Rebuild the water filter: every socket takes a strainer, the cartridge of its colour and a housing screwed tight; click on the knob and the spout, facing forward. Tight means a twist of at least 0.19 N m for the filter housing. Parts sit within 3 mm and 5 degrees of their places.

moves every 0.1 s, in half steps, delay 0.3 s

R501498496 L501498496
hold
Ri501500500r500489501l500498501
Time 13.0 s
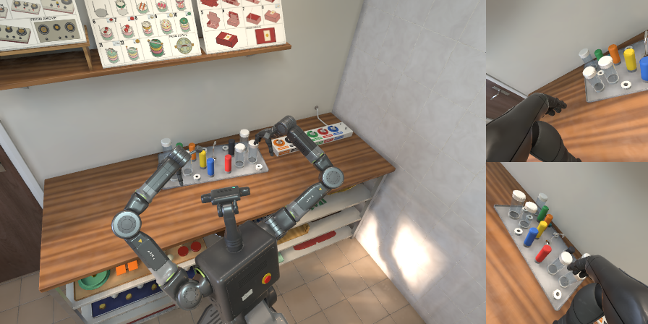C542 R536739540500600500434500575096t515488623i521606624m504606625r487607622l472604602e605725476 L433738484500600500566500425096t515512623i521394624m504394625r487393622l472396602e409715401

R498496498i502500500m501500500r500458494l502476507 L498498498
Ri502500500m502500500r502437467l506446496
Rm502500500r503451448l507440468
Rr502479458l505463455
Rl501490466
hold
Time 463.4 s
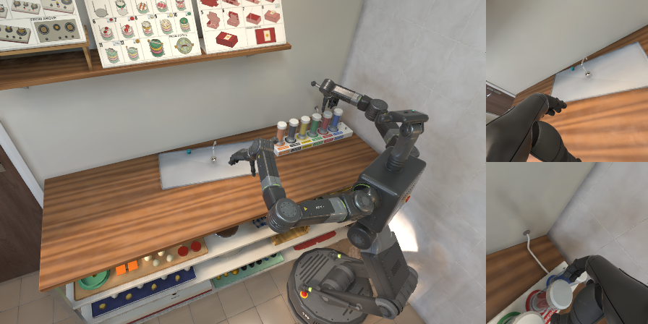C542 R641752660499600499570501571063t515508624i524586626m506585626r490541566l478540559e686709592 L510736498499600499571500430096t515512623i521394624m504394625r487393622l472396602e541703405

B519547535
R516500504500500502500 B516537528
B510523518
B505510508
B506509508
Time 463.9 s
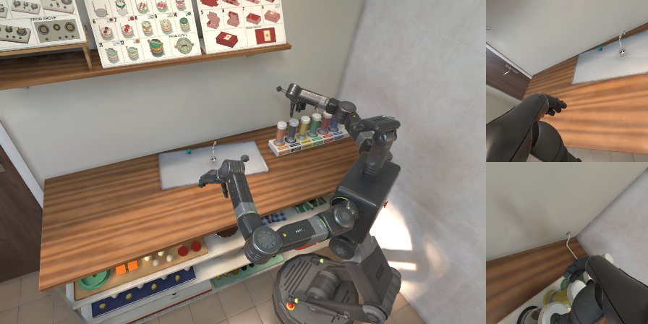C542 R587751642501600500560499580063t515508624i524586626m506585626r490541566l478540559e644709583 L479738464501600500580499440096t515512623i521394624m504394625r487393622l472396602e526703378

B514520518
B522534529
B528543536
B531548540
B530547539
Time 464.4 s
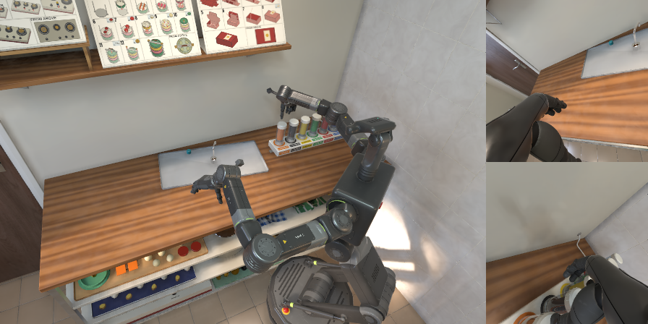C542 R571752638499600499555502583063t515508624i524586626m506585626r490541566l478540559e628709579 L473735453499600499583500444096t515512623i521394624m504394625r487393622l472396602e520703368

B526541534
B520530526
B511516515
B506508507
B510510510
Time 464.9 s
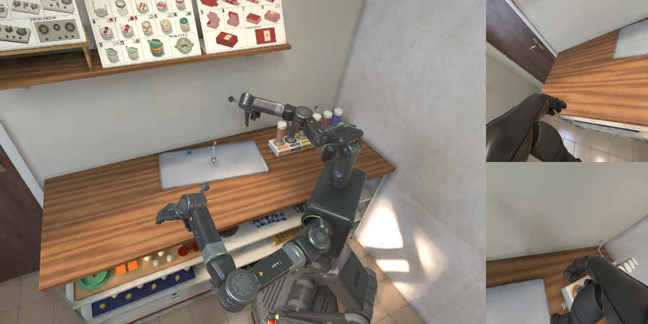C542 R517751614501600500544500590063t515508624i524586626m506585626r490541566l478540559e585709566 L445738418501600500590499456096t515512623i521394624m504394625r487393622l472396602e508703343

B521521521
B531532532
B537539538
B540541540
B537539538
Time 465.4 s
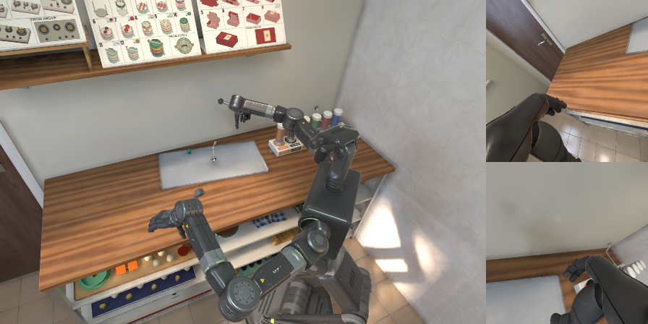C542 R501752607499600499538501592063t515508624i524586626m506585626r490541566l478540559e569709561 L440735408499600499592501461096t515512623i521394624m504394625r487393622l472396602e503703333

B531533532
B522522523
B511510511
B507506508
B515511513
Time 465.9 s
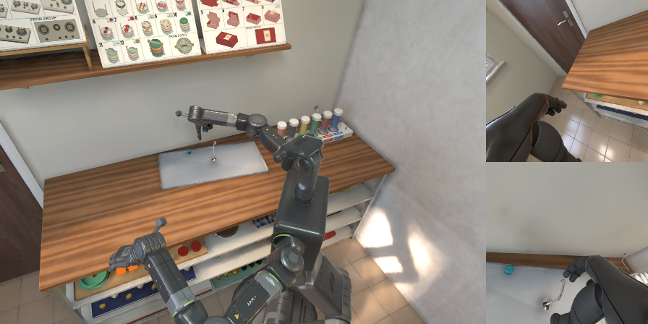C542 R451752580501600500526500597063t515508624i524586626m506585626r490541566l478540559e527709545 L417738374501600500597499474096t515512623i521394624m504394625r487393622l472396602e493703310

B528520525
B539528534
B546533539
B547534540
B541530536
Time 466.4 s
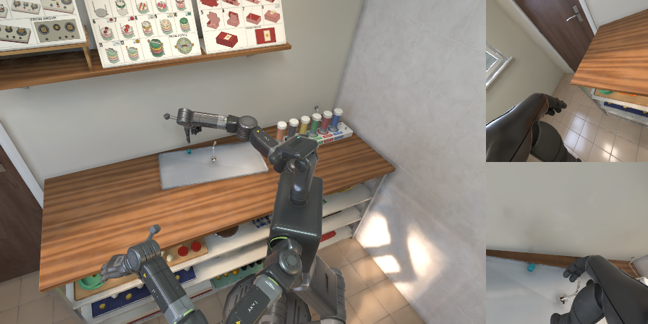C542 R439751573499600499521501598063t515508624i524586626m506585626r490541566l478540559e510709538 L415735366499600499598501479096t515512623i521394624m504394625r487393622l472396602e489703303

B532524529
B519514517
B509506508
B510505508
B521509517
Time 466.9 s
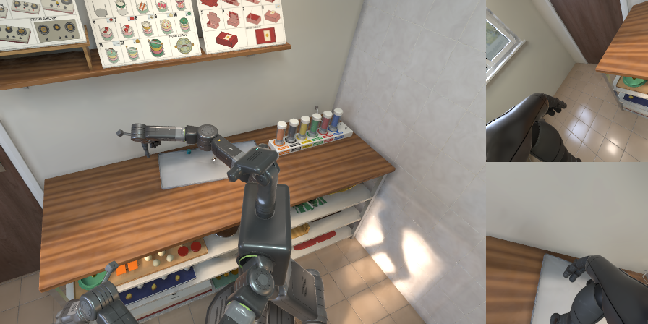C542 R391752542501600500508500600063t515508624i524586626m506585626r490541566l478540559e470709520 L395739333501600500600499492096t515512623i521394624m504394625r487393622l472396602e481703283

B535516527
B545521535
B550524538
B550523538
B545521534
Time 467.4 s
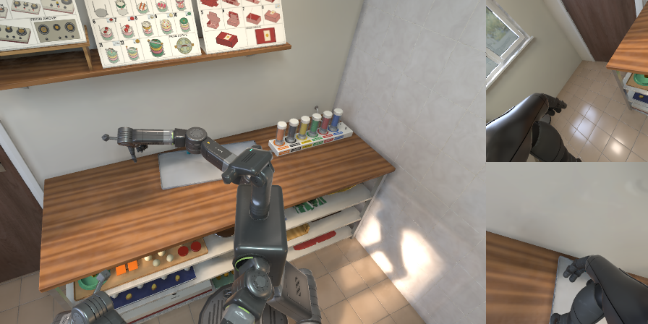C542 R372751529500600499501501600063t515508624i524586626m506585626r490541566l478540559e453709511 L390736321500600499600500499096t515512623i521394624m504394625r487393622l472396602e478703276

B534516527
B521510517
hold
hold
hold
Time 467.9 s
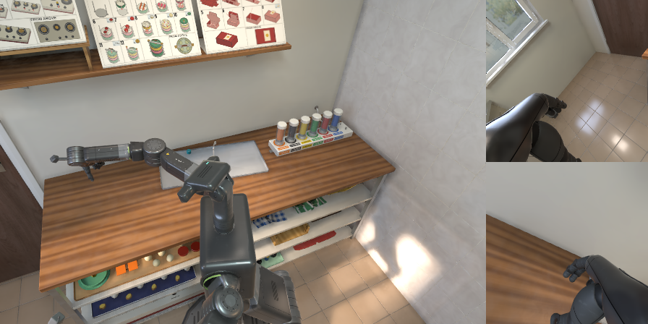C542 R333752497501600500489500599063t515508624i524586626m506585626r490541566l478540559e417709491 L377738293501600500599499511096t515512623i521394624m504394625r487393622l472396602e471703260

hold
hold
hold
hold
hold
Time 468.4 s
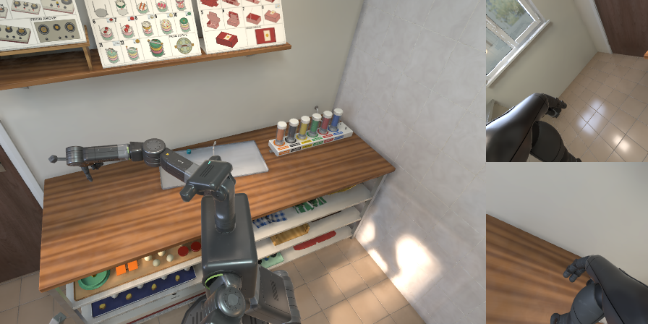C542 R334751497500600499488501599063t515508624i524586626m506585626r490541566l478540559e414709489 L378737293500600500599500511096t515512623i521394624m504394625r487393622l472396602e471703259

hold
hold
hold
R517506516500504502500
R535514537500508502500
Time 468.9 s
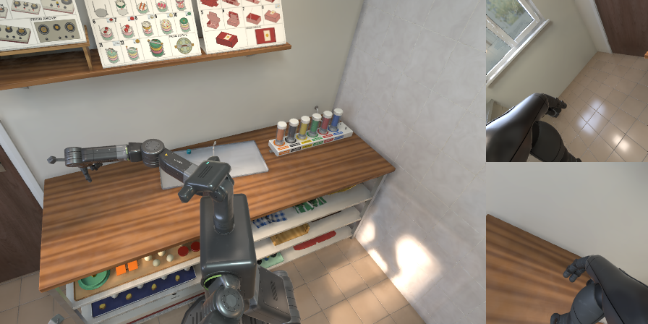C542 R333751497500600500488500599063t515508624i524586626m506585626r490541566l478540559e414709489 L377737293500600500599500511096t515512623i521394624m504394625r487393622l472396602e470703259

R559524565499514504500
R576530583499516506500
R589536598500520508500
R594540603500522508500
R594542603500522508500e586516571
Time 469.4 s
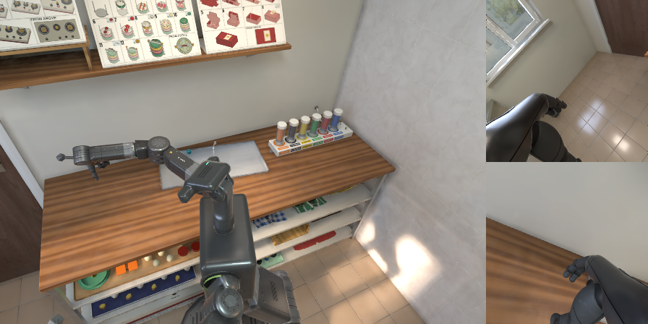C542 R338754503499600500493500600063t515508624i524586626m506585626r490541566l478540559e418711496 L377738292500600500599500511096t515512623i521394624m504394625r487393622l472396602e470703259

R594540601501522506500
R594540601501522506500
R597542604501522506500
R597540604501522506500
R595540604503522507500
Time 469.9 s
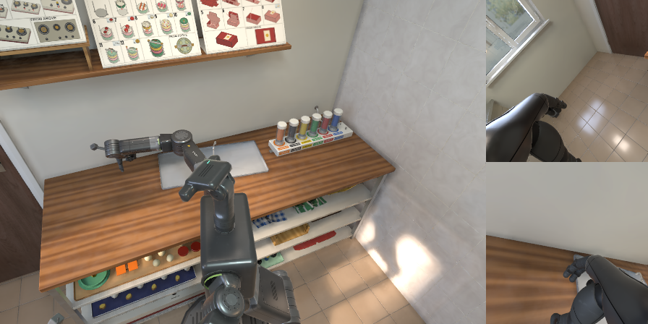C542 R362765531491600501513500599063t515508624i524586626m506585626r490541566l478540559e439716516 L377737293500600500599500511096t515512623i521394624m504394625r487393622l472396602e470703259

R595540604502524509500
R596540602503524507500
R594540601503522507500
R594540601505522507500
R592540601505522507500e552504508
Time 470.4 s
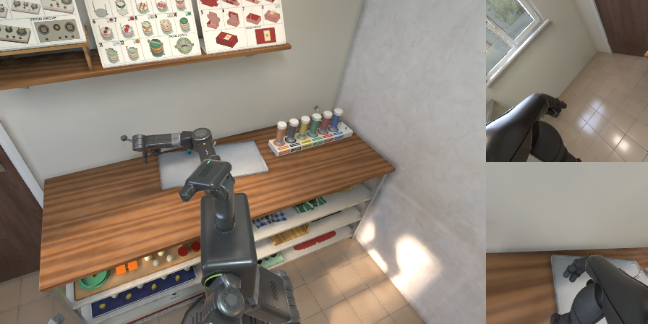C542 R386776557485599504532501595063t515508624i524586626m506585626r490541566l478540559e461719525 L377737293500600500599500511096t515512623i521394624m504394625r487393622l472396602e470703259

R594540601505522507500e542504503
R592540601505522507500e534504506
R592538601505522507500e522500503
R586538591505520505500e508502502
R575536578505518505500
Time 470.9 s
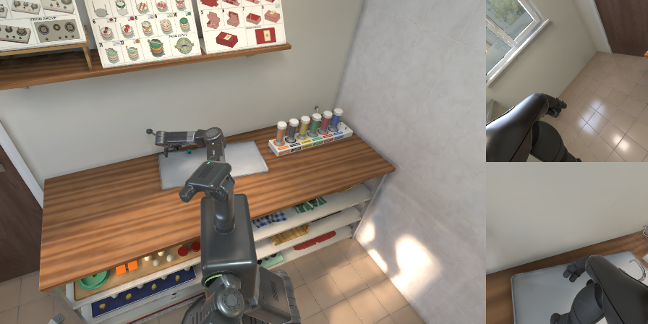C542 R408787583481598510549501587063t515508624i524586626m506585626r490541566l478540559e475720528 L377737293500600500599500511096t515512623i521394624m504394625r487393622l472396602e470704259

R556528560503514503500
R536518539503510503500
R518508519
hold
hold
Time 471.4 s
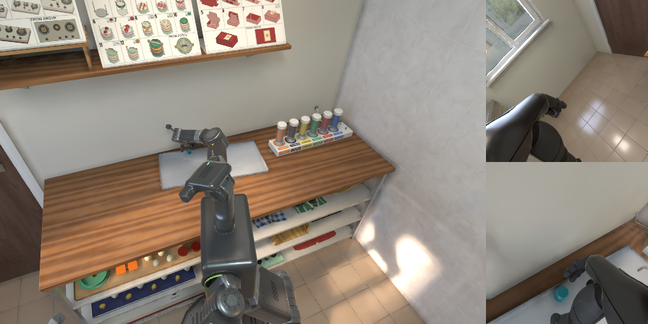C542 R426796604479596516562501579063t515508624i524586626m506585626r490541566l478540559e477720528 L378737293500600500599500511096t515512623i521394624m504394625r487393622l472396602e470704259

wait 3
R497498497
R495500497
hold
hold
R500496498
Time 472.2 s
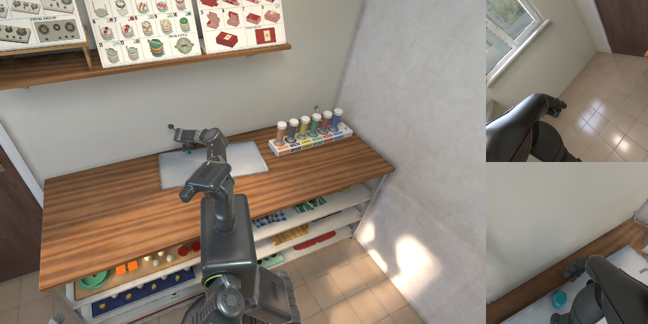C542 R427797605478596517563500578063t515508624i524586626m506585626r490541566l478540559e476720528 L377737293500600500599500511096t515512623i521394624m504394625r487393622l472396602e470704259

hold
R501502496t500505500i500496500m500495500
R503516495t500511500i500491500m500489500
R504526493t500511500i500489500m500489500
R501528496t500503500i500499500m500498499
R500522498i500498500m500498500
